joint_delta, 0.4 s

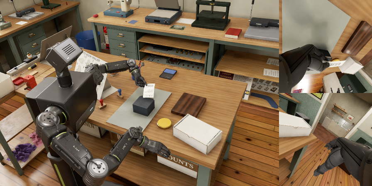R joints 66 22 -96 106 11 -73 101, 517 39 117, 25 21 -94, 97 2 26, 79, tips 13 -6 105, 18 85 106, 3 85 105, -10 85 103, -24 85 88. L joints -57 45 61 87 -63 76 -86, 258 571 160, 82 -58 -6, 4 -4 100, 0, tips 12 -36 103, 15 -43 104, 5 -38 52, -8 -35 47, -18 -35 43. Torso joints 829. Base. Camera 789 -812 1155, -32 75 -58, 94 34 -7

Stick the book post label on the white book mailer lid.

R500500500500500500500501t500500500i500499500m500500500r500500500l500500500 L508484513502520495515500t504482491i503518490m500500500r499499499l500499500 B500500500
